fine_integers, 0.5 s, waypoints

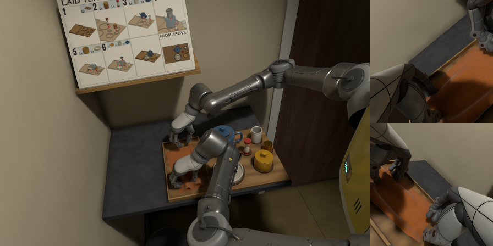R 654 -305 934, 0 0 -100, 79 61 0, 24, tips 15 30 134, 25 71 135, 7 71 135, -11 71 131. L 602 -136 906, 1 2 -100, -94 -35 -2, 38, tips 14 -23 134, 25 -77 135, 7 -77 135, -11 -78 131. Base. Camera 368 418 1744, 26 -70 -67, -96 -25 -11
65369,-30490,93367,13862,28174,-60,2412,1528,3049,13386,2464,7073,13534,661,7090,13506,-1113,7102,13139,60232,-13557,90642,-25648,17755,48,3781,1406,-2312,13411,2494,-7703,13532,654,-7723,13542,-1143,-7766,13115,0,0,0

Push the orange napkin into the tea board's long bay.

65388,-30506,93339,13863,28178,-58,2401,1546,3057,13388,2467,7066,13535,652,7149,13472,-1112,7126,13083,60850,-13154,90431,-26110,16976,82,5681,1250,-1163,13403,2497,-8522,13535,657,-8540,13545,-1146,-8639,13119,-1,-1,-1
